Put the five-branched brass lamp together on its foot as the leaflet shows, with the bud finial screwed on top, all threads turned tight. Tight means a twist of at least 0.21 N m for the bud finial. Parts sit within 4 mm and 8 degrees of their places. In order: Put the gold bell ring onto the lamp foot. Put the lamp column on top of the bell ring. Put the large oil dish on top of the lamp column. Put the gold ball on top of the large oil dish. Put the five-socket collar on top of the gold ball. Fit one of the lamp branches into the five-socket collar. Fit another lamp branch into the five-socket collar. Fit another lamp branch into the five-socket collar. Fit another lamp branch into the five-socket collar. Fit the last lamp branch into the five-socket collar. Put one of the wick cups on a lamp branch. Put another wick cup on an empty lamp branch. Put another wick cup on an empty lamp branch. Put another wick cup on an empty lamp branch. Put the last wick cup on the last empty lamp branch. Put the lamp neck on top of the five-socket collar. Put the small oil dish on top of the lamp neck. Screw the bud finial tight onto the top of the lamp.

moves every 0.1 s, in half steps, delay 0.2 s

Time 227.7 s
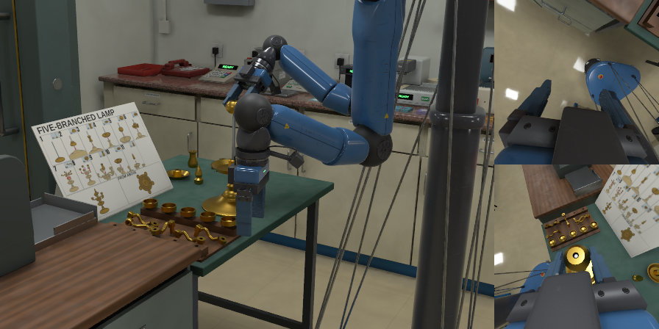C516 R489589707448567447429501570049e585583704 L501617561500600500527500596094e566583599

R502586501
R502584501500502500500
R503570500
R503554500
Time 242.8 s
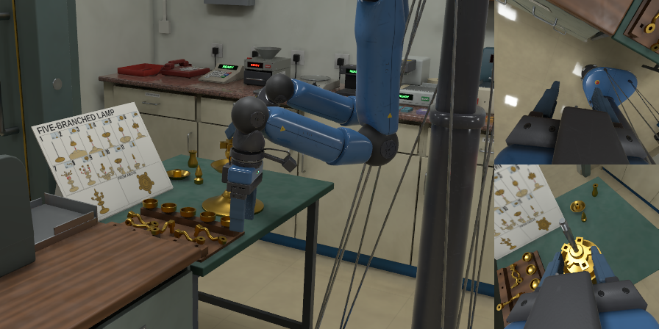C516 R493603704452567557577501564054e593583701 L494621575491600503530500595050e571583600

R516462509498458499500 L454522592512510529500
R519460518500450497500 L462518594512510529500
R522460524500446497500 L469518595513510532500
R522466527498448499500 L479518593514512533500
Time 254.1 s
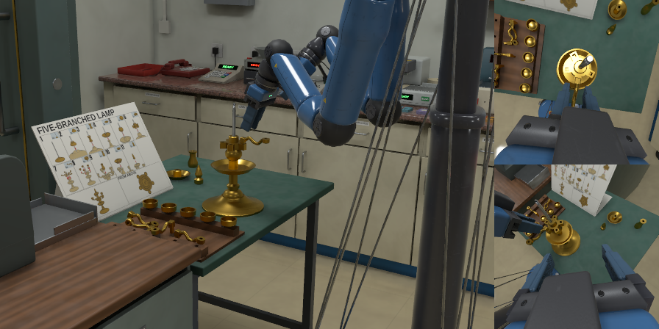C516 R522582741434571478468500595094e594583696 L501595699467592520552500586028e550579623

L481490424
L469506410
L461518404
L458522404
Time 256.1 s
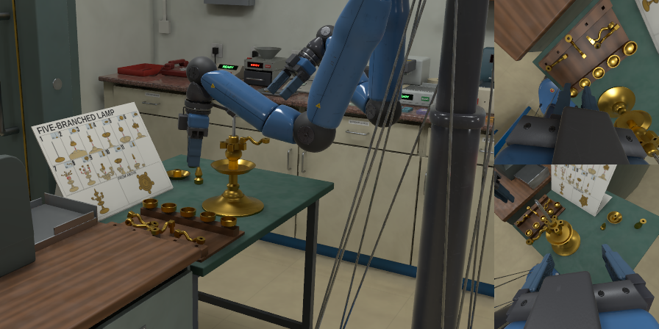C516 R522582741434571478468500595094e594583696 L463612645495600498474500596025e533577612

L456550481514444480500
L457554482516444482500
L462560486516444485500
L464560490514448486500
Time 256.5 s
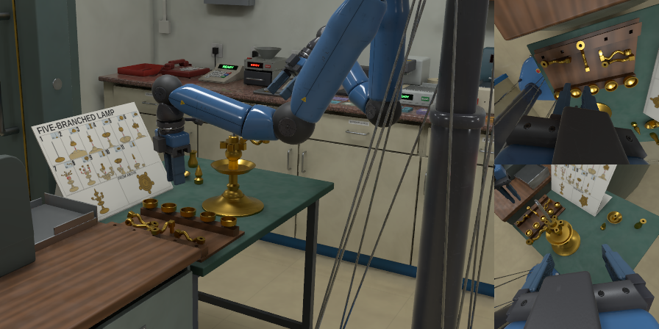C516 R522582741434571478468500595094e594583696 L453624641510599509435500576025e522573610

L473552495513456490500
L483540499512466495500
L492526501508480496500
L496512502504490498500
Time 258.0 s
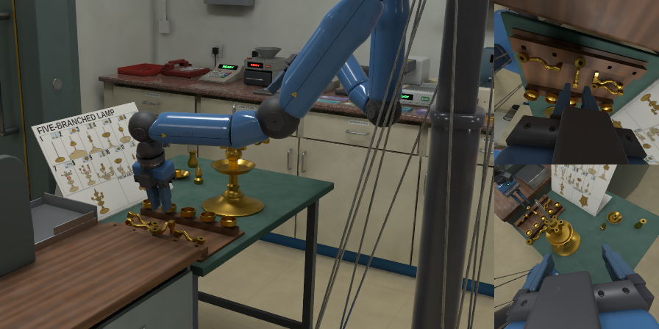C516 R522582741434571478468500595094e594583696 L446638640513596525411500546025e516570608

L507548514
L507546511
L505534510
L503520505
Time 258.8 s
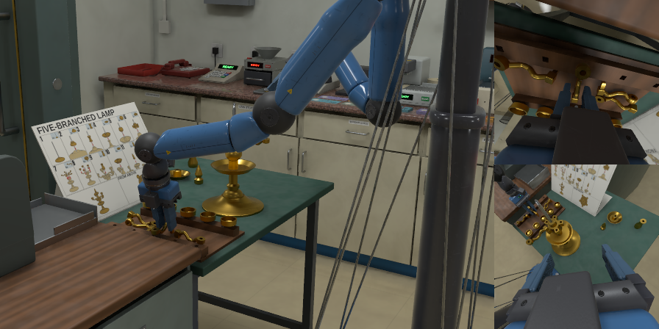C516 R522582741434571478468500595094e594583696 L449652644513596524411501545025e514568610

hold
hold
L500498500500500500476
hold
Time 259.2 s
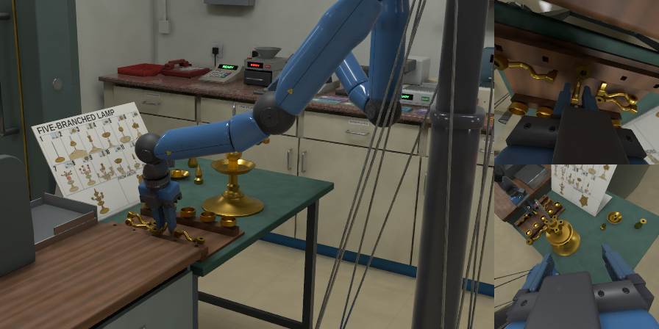C516 R522582741434571478468500595094e594583696 L449652644513596524410501545025e514568610

hold
hold
hold
hold
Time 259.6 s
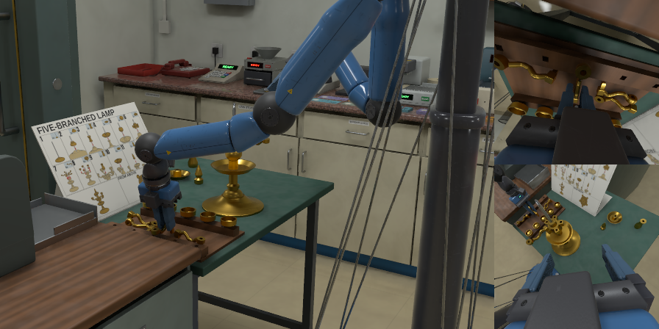C516 R522582741434571478468500595094e594583696 L449652644513596524410501545009e514568610

L500498500
L498492499
L497484497
L498470499
L499454502500502500500
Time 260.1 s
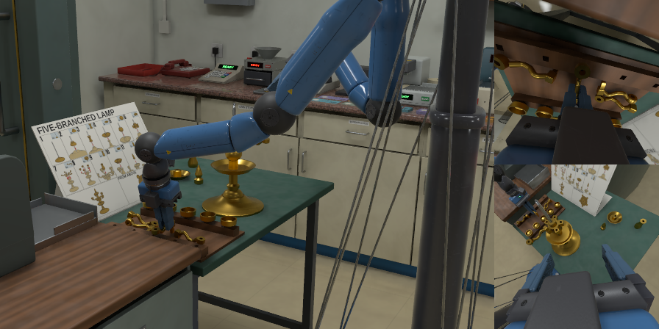C516 R522582741434571478468500595094e594583696 L448651644513596524410501545009e514569610

L499440507499510502500
L500432516499522502500
L501428533500534500500
L501424551500542500500
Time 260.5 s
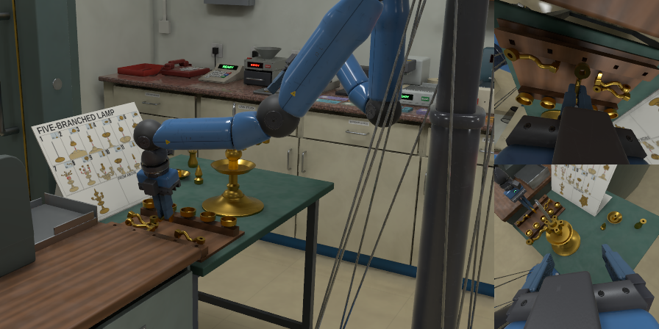C516 R522582741434571478468500595094e594583696 L448640645513596523413500549009e516570610

L504426564497548500500
L507432569497550500500
L510436572499550502500
L514440573499552502500
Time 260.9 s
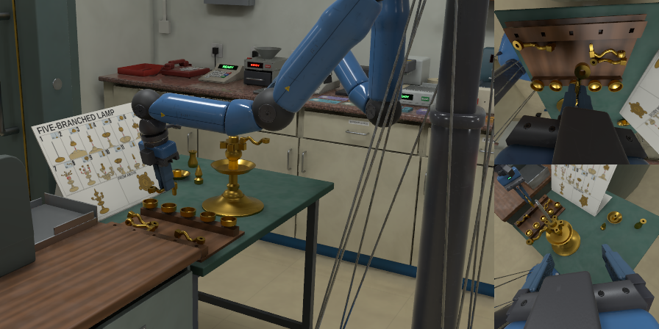C516 R522582741434571478468500595094e594583696 L449624656519597516434500575009e511565618

L519446574499552502500
L523450575500554503500
L526456574502554501500
L529458574500554500500
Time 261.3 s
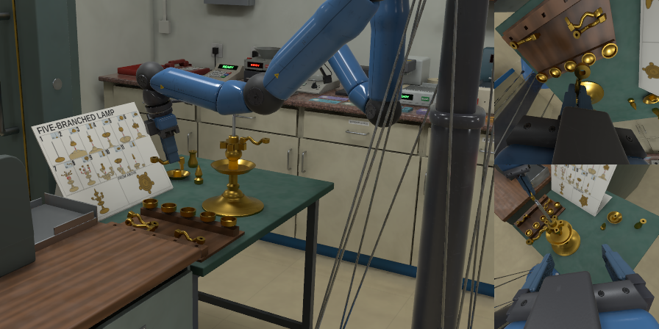C516 R522582741434571478468500595094e594583696 L452612673522597507468500595009e508558630

L533462573500554503500
L536466572500556503500
L540470571500556503500
L545474570500556503500
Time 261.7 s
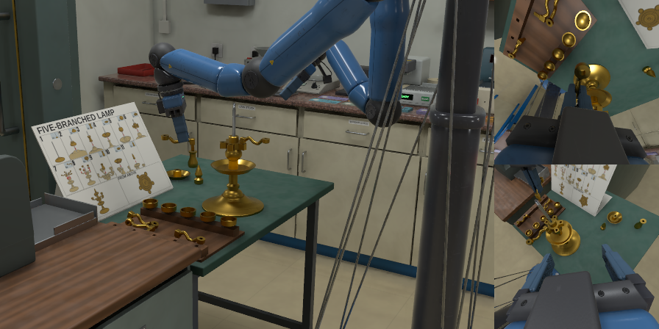C516 R522582741434571478468500595094e594583696 L459603689522598498510500600009e508551642

L548480567503556503500
L549484565503556503500
L555490562502556501500
L555494559502556501500
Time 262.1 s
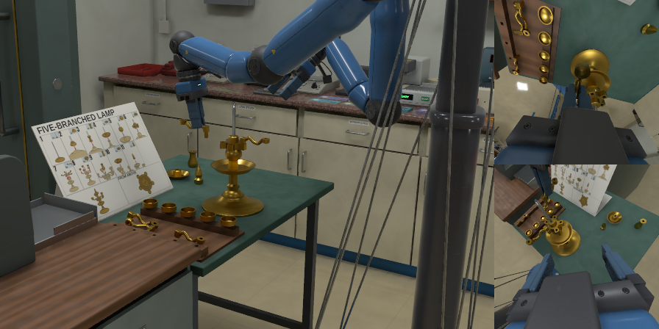C516 R522582741434571478468500595094e594583696 L468598704517598490551500586009e513545652

L554502551503556503500
L550506543503550503500
L538512530502540501500
L524512518500530500500
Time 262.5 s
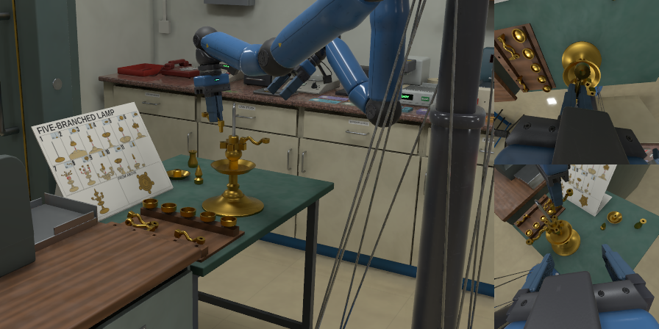C516 R522582741434571478468500595094e594583696 L480598717510598485582500557009e520543660

L512510508500518500500
L505506504503510500500
hold
L500500500500500500500
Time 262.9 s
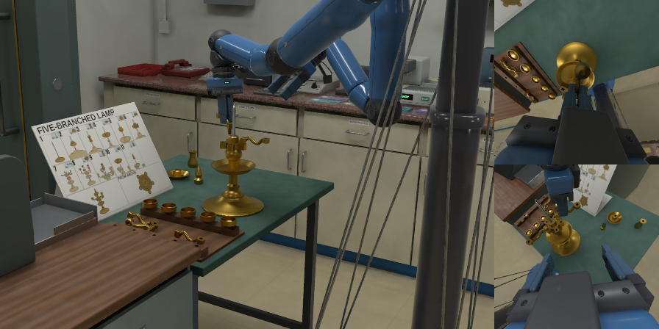C516 R522582741434571478468500595094e594583696 L485600720507598484592500540009e523543661

hold
hold
hold
hold
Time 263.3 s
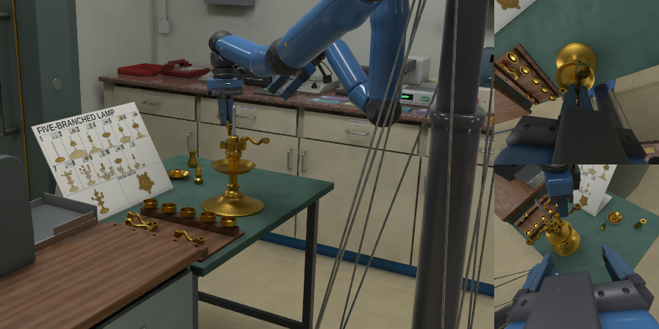C516 R522582741434571478468500595094e594583696 L485601720507599484592500539009e523543661

hold
L501502498500502500500
L501506498497502500500
L501508498
L500506500499502502500
L500508500
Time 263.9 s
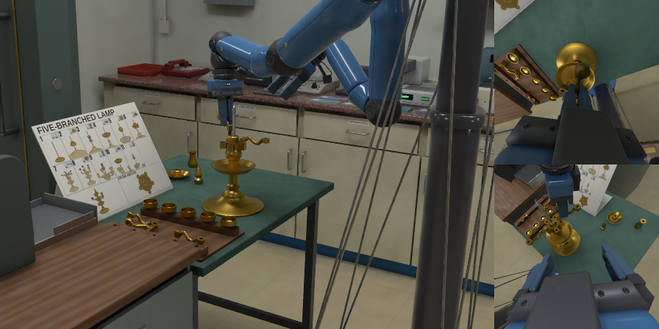C516 R522582741434571478468500595094e594583696 L485602720507598483592500538009e523543662

L500508500
L500508500
L500508500
L501508498
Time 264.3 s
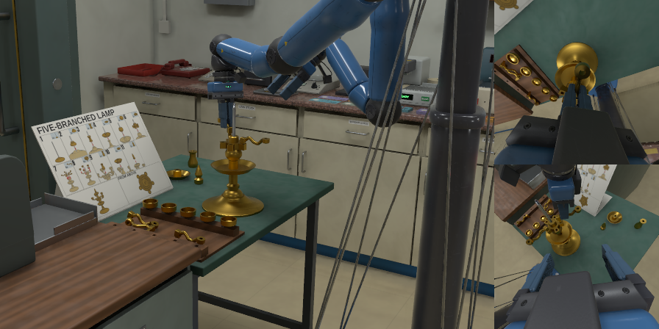C516 R522582741434571478468500595094e594583696 L485604720506598483593501537009e523542662

L500508500
L500508500
L500508500
L500508500
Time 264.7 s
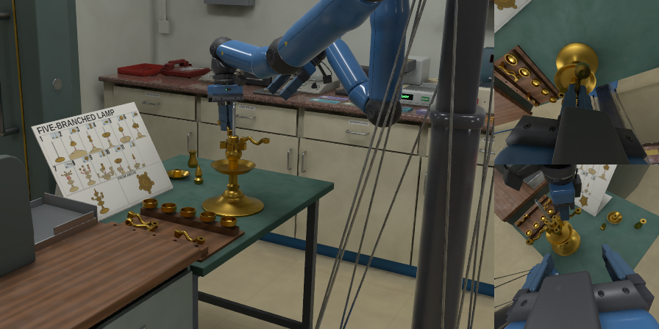C516 R522582741434571478468500595094e594583696 L485606720506598483593501537009e523542662

L500508500
L500506500
L500504500
hold
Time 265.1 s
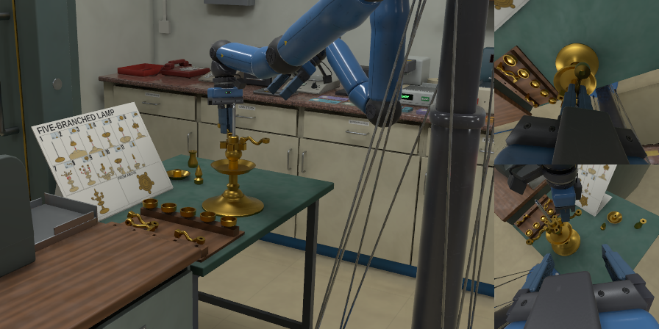C516 R522582741434571478468500595094e594583696 L485608720506598483593501537009e523542662

hold
L500502500500500500515
hold
hold
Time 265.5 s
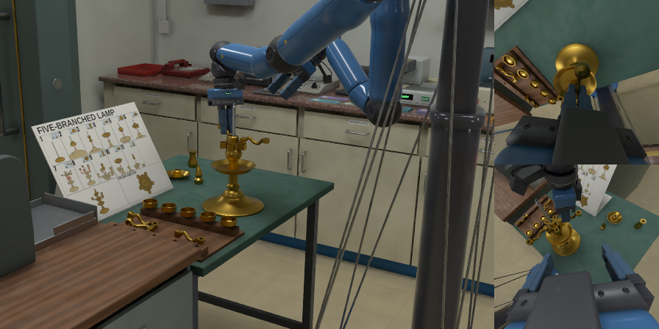C516 R522582741434571478468500595094e594583696 L485608720506598482593501537009e523542663

hold
hold
hold
L500498500
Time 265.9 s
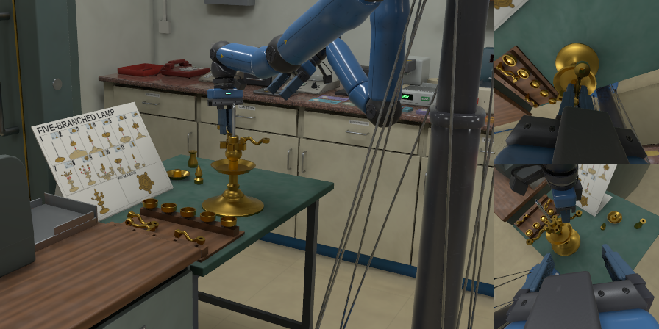C516 R522582741434571478468500595094e594583696 L485608720506598482593501537024e523542663

hold
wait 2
L500492500
L499484502
L499470504
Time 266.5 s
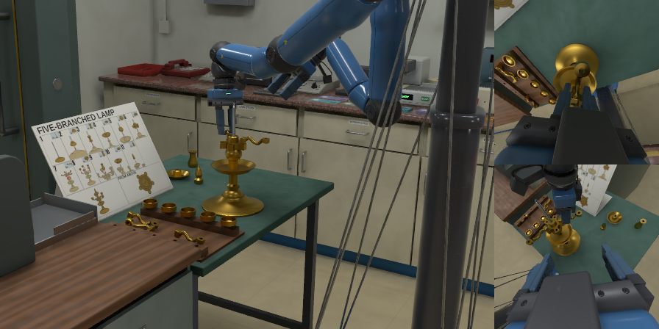C516 R522582741434571478468500595094e594583696 L485608720506598482593501537024e523542662

L496460507
L495462506502498501500
L490472502504494501500
L475488495506490502500
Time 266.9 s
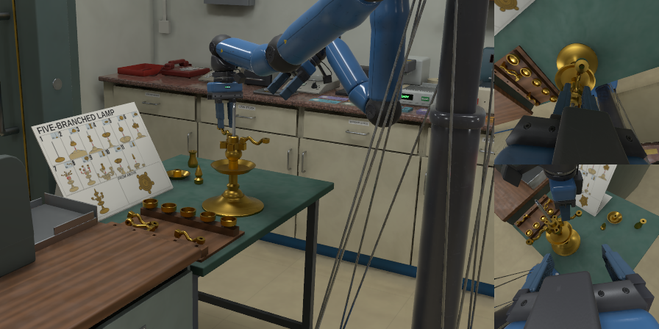C516 R522582741434571478468500595094e594583696 L484601721506598483593501537024e522541663

L459500486510488503500
L443512475513484506500
L433524464516480509500
L428532455518478510500
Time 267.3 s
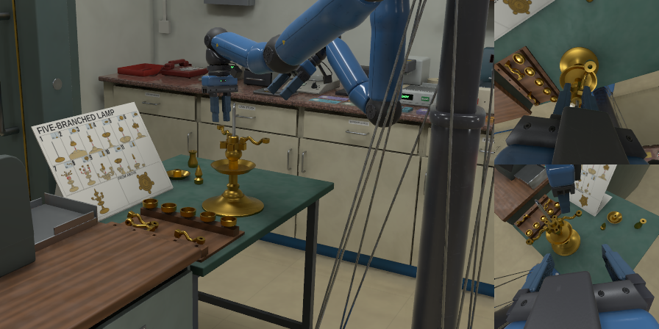C516 R522582741434571478468500595094e594583696 L478599720505599489589501545024e519544658

L429536448518478510500
L431540442515478510500
L437542438514478512500
L441542437515478513500
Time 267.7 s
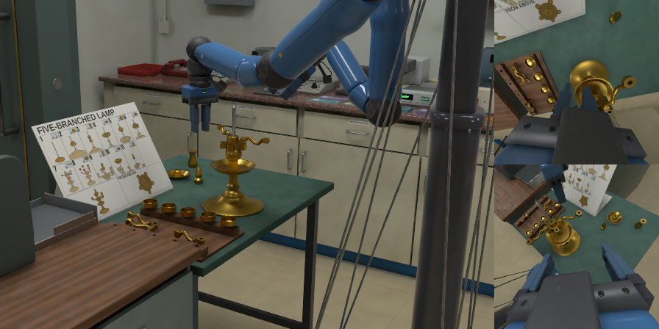C516 R522582741434571478468500595094e594583696 L462607709498600503581500559024e516553647

L445544432515480513500
L449546428512480513500
L453546426511478515500
L457546424513478516500
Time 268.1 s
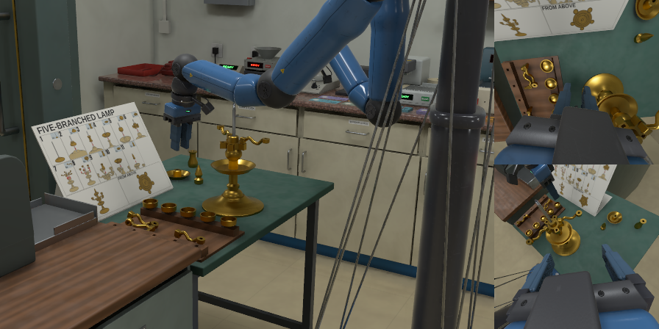C516 R522582741434571478468500595094e594583696 L449616695488599512570500571024e517562634

L464546422511480515500
L468546420511480515500
L471546420511480515500
L476544427508480515500
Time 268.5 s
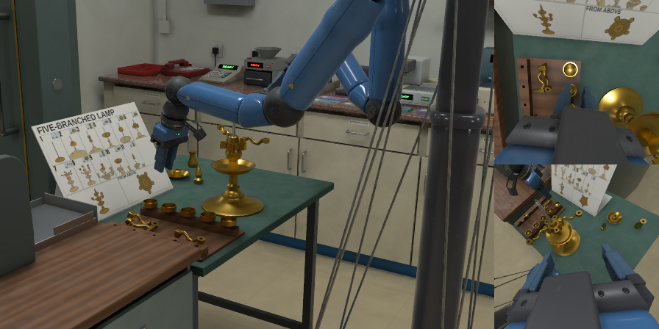C516 R522582741434571478468500595094e594583696 L440627678475595518558500582024e523570622

L481540436508482515500
L486532454507486511500
L492524472504490508500
L495514488500494506500
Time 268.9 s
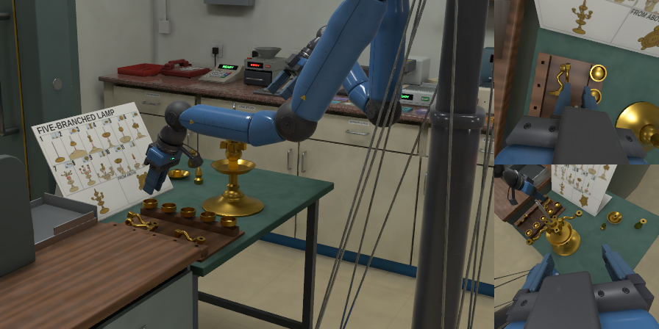C516 R522582741434571478468500595094e594583696 L435636662463591520545499589024e528575614

L497510495500496503500
hold
hold
hold
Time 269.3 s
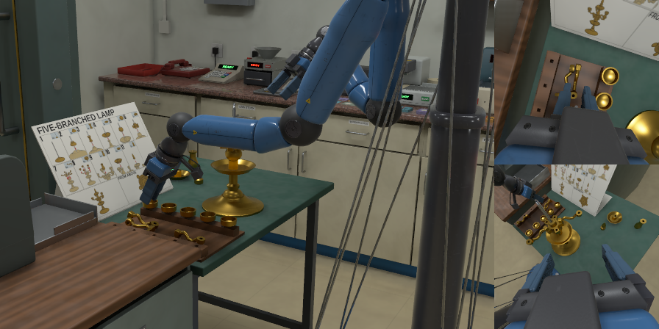C516 R522582741434571478468500595094e594583696 L434639660459589519542499591024e529576613

hold
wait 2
L499504502
L495510503
L490520505
